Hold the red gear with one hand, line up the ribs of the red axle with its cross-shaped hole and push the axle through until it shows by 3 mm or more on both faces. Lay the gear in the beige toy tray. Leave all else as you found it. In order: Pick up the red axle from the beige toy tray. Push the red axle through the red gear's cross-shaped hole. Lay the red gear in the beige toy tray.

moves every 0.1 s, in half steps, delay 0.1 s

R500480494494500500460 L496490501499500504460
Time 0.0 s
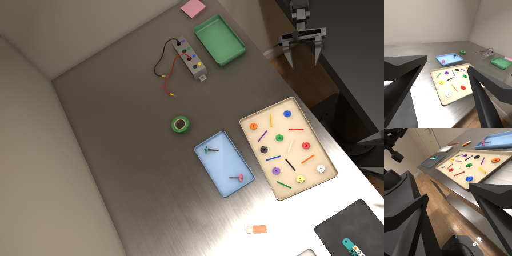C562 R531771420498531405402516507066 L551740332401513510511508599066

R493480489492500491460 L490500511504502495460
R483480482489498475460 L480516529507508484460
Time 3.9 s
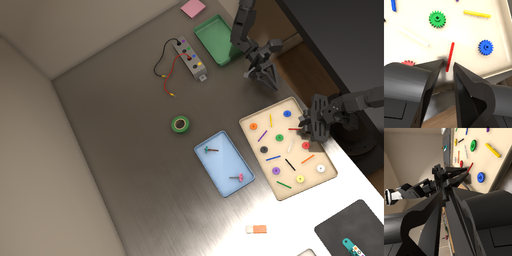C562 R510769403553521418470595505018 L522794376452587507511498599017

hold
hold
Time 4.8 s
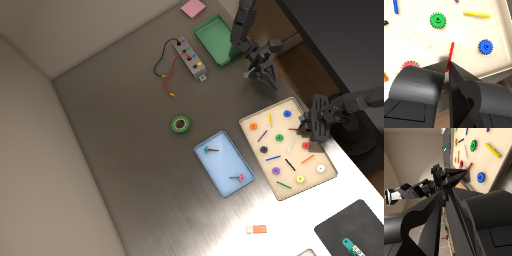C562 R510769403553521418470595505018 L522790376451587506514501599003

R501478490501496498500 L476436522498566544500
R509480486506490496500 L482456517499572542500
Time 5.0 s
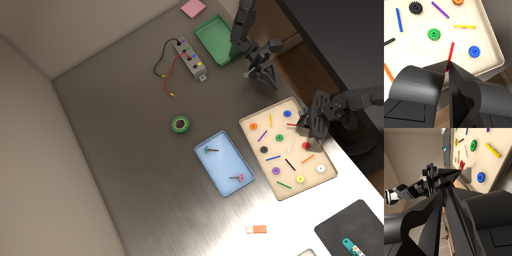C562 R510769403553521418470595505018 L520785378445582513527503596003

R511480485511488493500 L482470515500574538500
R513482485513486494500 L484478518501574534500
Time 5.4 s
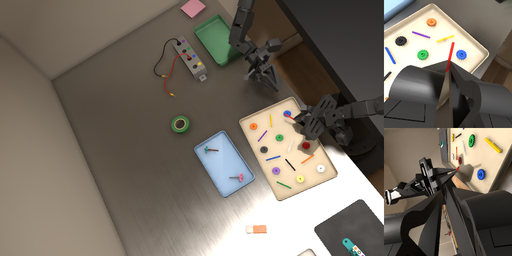C562 R510770402559525423474596512018 L518781381440571536561512578003

R514486483516488497500 L479474520508570526500
R514484483517488499500 L475468519508572526500
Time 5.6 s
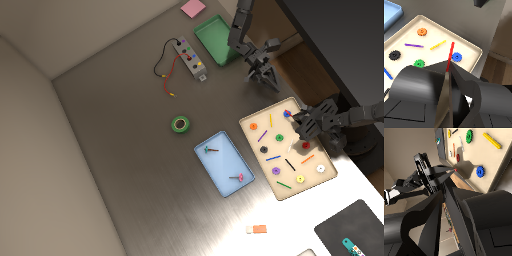C562 R511770401561529426475596517018 L517781382444567548574515565003

R514484483517488499500 L477470520506572525500
R514482483519490500500 L479470518505572523500
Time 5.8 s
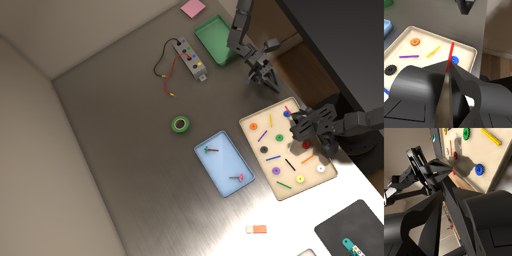C562 R512771401564532430476595522018 L516780384450563560584518551003

R514482483518492502500 L481472519503572522500
R511482485518492504500 L482472517501572521500
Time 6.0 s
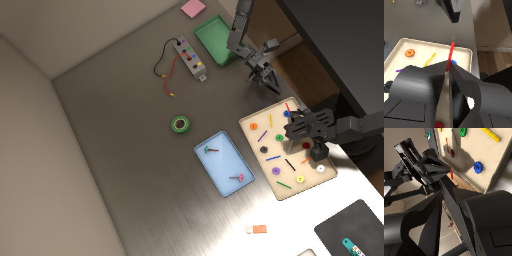C562 R512771400565536434476593528018 L515779386460560570592522534003

R511482485518494504500 L482472515500570521500
R509482484517494506500 L484472511498566520500
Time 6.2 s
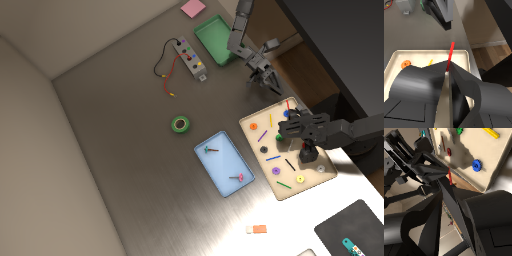C562 R513771399566541437476591533018 L514778387472558577595526516003

R509482484515496505500 L484474510496556520500
R511482485513496506500 L485476508496544518500
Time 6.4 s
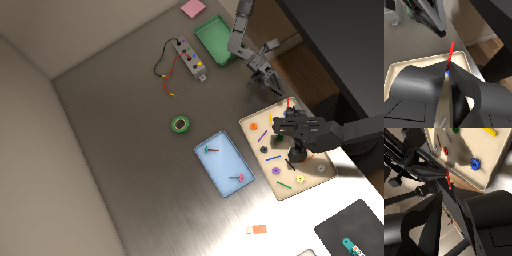C562 R513772399566545440475589539018 L514777388483557580595530498003

R511482487507498504500 L486480504498528514500
R508480488 L487482502499516510500
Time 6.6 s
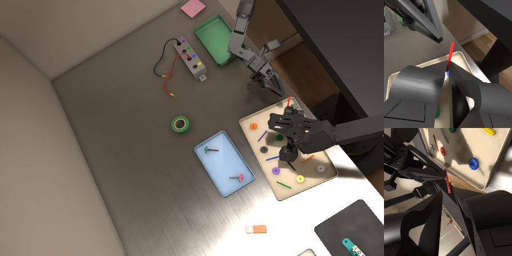C562 R514772398566549443474586543018 L514776389491558581593533487003

hold
L488482498
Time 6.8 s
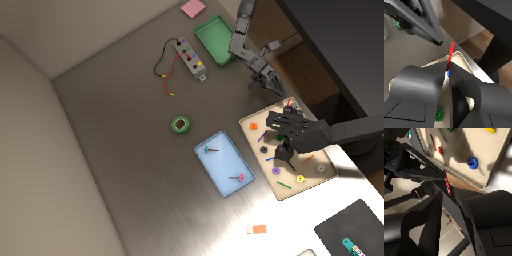C562 R514772398566550444473585544018 L514776389494558581592534483003

hold
hold
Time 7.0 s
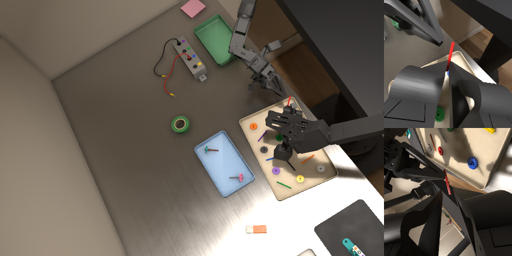C562 R514772398566550444473585544018 L514777389494559581592534482003

R510480482493500502500
R515484473491500501500
R521488469
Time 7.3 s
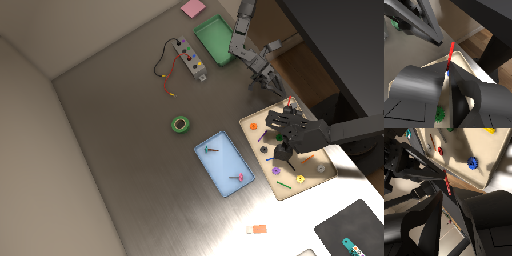C562 R514772398566550444473585544018 L514777389494559581592534482003

R524490470489498501500
R523486474
